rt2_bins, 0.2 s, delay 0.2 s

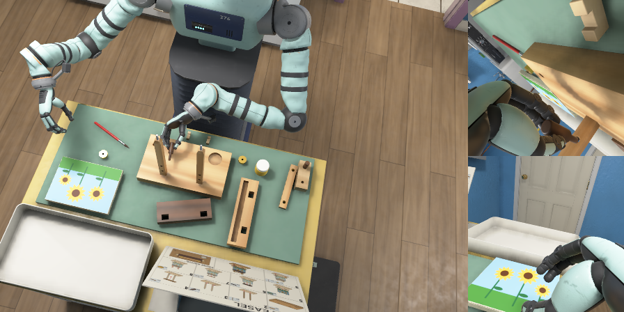R 514 -352 182, 19 59 -79, 98 -15 13, 33, tips 13 16 104, 20 62 105, 6 62 105. L 466 -48 92, 99 7 -15, -2 96 29, 10, tips 12 -27 104, 21 -51 105, 5 -49 105. Base. Camera 999 161 1312, -41 -1 -91, -21 97 9

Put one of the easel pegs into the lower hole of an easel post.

0 128 128 128 128 128 128 148 128 128 128 128 128 128 128 128 128 137 126 126 132 123 121 255 128 128 128 128 128 128 128 128 128 128 128 128
